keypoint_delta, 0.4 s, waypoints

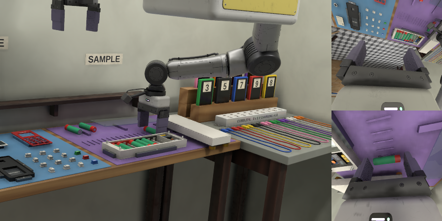R -11 380 1433, 0 100 0, -68 1 73, 78. L -224 72 1202, 0 100 0, 68 0 73, 94. Base. Camera 405, 2 22 98, 100 -9 0

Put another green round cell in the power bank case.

R501500500467501535530500466 L500500500 B500500500
